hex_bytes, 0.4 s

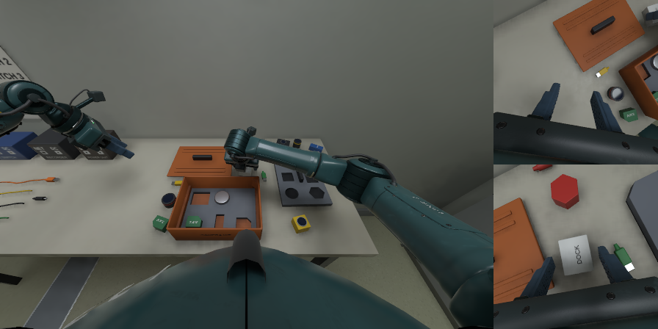R -5 461 439, 9 89 45, 98 0 -19, 70. L -374 330 384, 30 90 30, 72 0 -70, 50. Base. Head 0 46. Camera 498, 0 72 70, 100 0 0

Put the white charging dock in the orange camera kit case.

8057F98888008008005E18008008008008008008B8800800800800800
